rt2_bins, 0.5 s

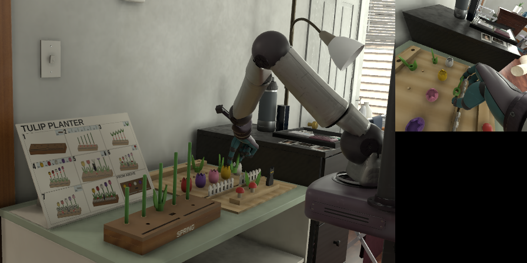R 556 -155 106, 36 -2 -93, -5 -100 0, 33, tips 15 13 125, 15 78 125, 6 45 63, -10 42 56, -22 42 51. Base. Camera -331 1245 495, 60 -78 -17, -79 -61 5

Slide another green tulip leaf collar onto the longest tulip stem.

0 118 203 179 129 127 135 207 128 128 128 128 128 128 128 128 128 128 128 128 128 128 128 128 128 128
